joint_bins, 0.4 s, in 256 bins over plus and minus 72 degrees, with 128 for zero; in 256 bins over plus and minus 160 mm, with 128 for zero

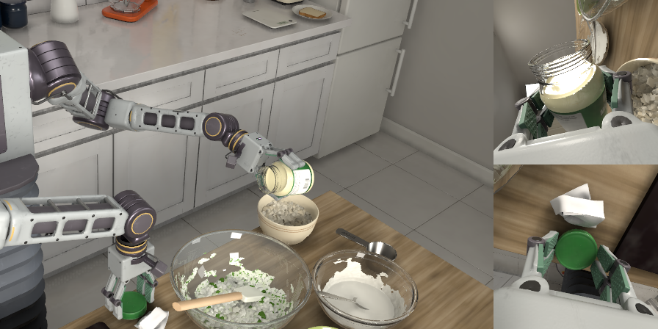R joints 89 -7 -107 79 -87 73 -94, 449 197 28, -1 0 -100, 0 -100 0, 69. L joints -39 33 49 119 75 -27 77, 479 634 191, 98 10 -20, -17 -21 -96, 80. Torso joints 435. Camera 1308 -429 1050, -57 63 -53, 69 72 11

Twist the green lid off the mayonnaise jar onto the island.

128 128 127 128 127 127 128 202 130 129 125 113 152 148 82 164 128
